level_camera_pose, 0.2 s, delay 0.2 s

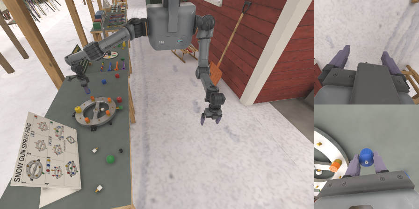R -623 761 1001, 0 100 0, -46 0 89, 38. L 332 784 643, 0 100 0, -100 0 -8, 94. Base. Camera 832, -2 69 73, 100 3 0
R344690500500600500454500589038 L583696411500600500400500492094 B500500500

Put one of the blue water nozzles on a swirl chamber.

R348684495500600500404500529033
